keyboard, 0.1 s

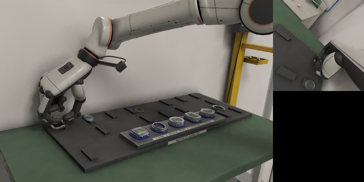R -201 347 753, -10 99 14, -81 0 -59, 0, tips 26 54 151, 27 79 152, 9 61 98, -14 57 88, -30 56 79. Base. Camera 370, 2 30 95, 100 -5 0

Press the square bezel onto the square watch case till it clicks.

> thumb 0 3 0
